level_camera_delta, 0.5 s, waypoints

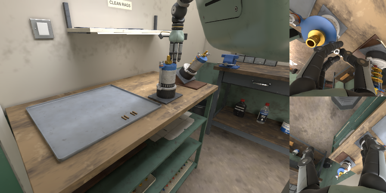R 395 -19 608, 0 100 0, -100 0 -1, 126, tips 0 -75 145, 23 74 147, 0 74 147, -23 74 147. L 167 130 818, 0 100 -1, 14 1 99, 13, tips 0 13 144, 23 4 144, 0 -18 148, -23 1 144. Base. Camera 343, 1 40 92, 100 -2 0

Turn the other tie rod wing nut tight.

R500500500500500500500 L500500499500540500487t500487494i500499500m500512496r500500500 B500500500
